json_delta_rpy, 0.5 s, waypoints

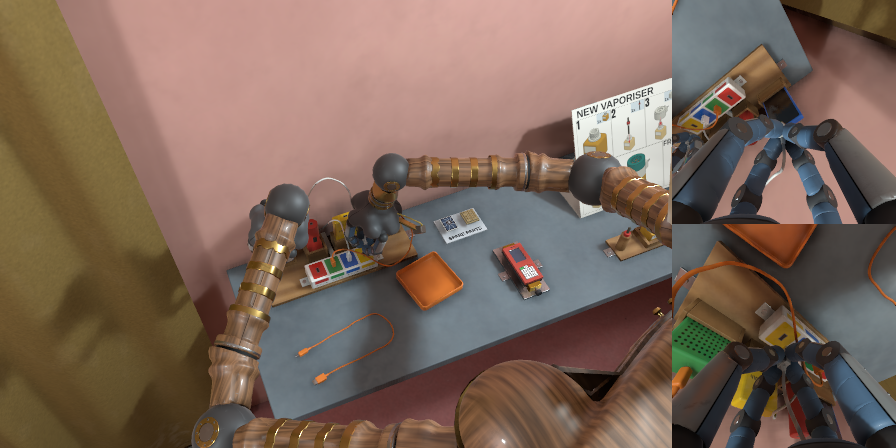R 773 39 101, 17 16 -97, 17 97 19, 3, tips 0 -12 178, 16 0 179, 0 10 178, -14 0 179. L 796 260 248, 44 1 -90, 0 100 1, 2, tips 0 10 178, 14 0 178, 0 -11 178, -12 1 179. Base. Camera -44 514 1425, 54 -27 -80, -51 -86 -6

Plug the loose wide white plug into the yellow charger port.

{"right": {"position": {"x": -0.5, "y": -0.1, "z": -20.4}, "rotation": {"roll": 0.2, "pitch": 0.0, "yaw": -0.2}, "grip": 0.00, "thumb": {"thumb_x": 0.0, "thumb_y": 20.4, "thumb_z": -13.6}, "index": {"index_x": -32.4, "index_y": -0.2, "index_z": -22.7}, "middle": {"middle_x": -0.1, "middle_y": -28.4, "middle_z": -21.3}, "ring": {"ring_x": 30.6, "ring_y": -0.1, "ring_z": -21.0}}, "left": {"grip": 0.00, "thumb": {"thumb_x": 0.0, "thumb_y": -19.6, "thumb_z": -13.8}, "index": {"index_x": -30.8, "index_y": -0.6, "index_z": -21.7}, "middle": {"middle_x": 0.0, "middle_y": 30.5, "middle_z": -21.8}, "ring": {"ring_x": 32.2, "ring_y": -1.0, "ring_z": -23.5}}, "base": {"forward": 0.1, "left": 0.0, "turn_left": 0.0}}
